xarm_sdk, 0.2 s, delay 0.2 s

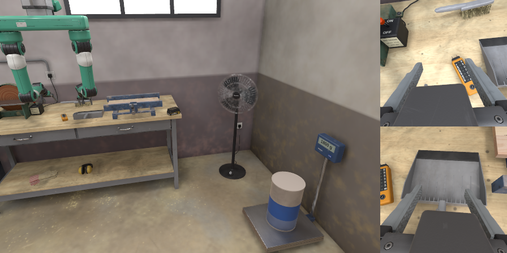R 393 -64 1042, 67 9 -74, 2 -99 -10, 80. L 413 219 1090, 75 1 -66, 0 -100 -2, 80. Base. Camera -1718 -545 1682, 89 -19 -41, -22 -98 -1
right.set_servo_cartesian([392.6, -64.0, 1041.7, -172.3, -41.7, -4.1])
right.set_gripper_position(850)
left.set_servo_cartesian([412.9, 218.7, 1090.2, -178.5, -48.4, -0.8])
left.set_gripper_position(850)
base.move(0.0, 0.0, 0.0)

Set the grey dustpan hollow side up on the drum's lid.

right.set_servo_cartesian([327.2, -46.4, 998.4, -173.2, -37.7, -2.8])
left.set_servo_cartesian([376.4, 220.7, 1075.5, -178.5, -46.1, -1.0])
